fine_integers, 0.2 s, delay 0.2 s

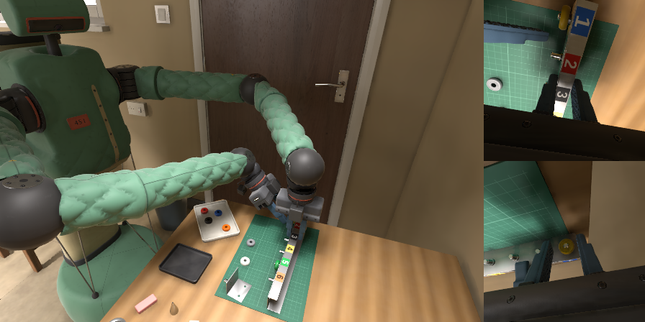R 868 80 32, 70 8 -71, -11 99 0, 35. L 922 9 45, 0 0 -100, 99 11 0, 21. Camera 1055 -538 580, -42 76 -50, 88 48 0
86751,7951,3190,-1245,23539,525,3469,92155,868,4474,-21007,-23346,-17,2076

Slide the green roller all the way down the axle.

86096,2163,3939,-1262,23885,479,3469,92157,880,3515,-20941,-23419,-38,43
